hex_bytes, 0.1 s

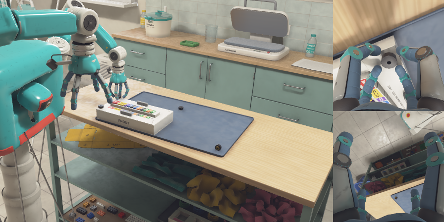R -217 389 961, 0 100 0, 26 0 97, 126, tips 0 -73 123, 72 0 123, 0 72 123, -72 0 123. L -219 677 1704, 0 100 1, 13 -1 99, 38, tips 0 26 124, 25 0 123, 0 -26 123, -26 0 123. Base. Camera 756, 1 40 91, 100 -4 0

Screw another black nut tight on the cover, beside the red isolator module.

8008008008008008000008008008008008008008008008008008008007FC8077FD7FE80352AB658007E08007EB80080C80081F80081F800800800800800
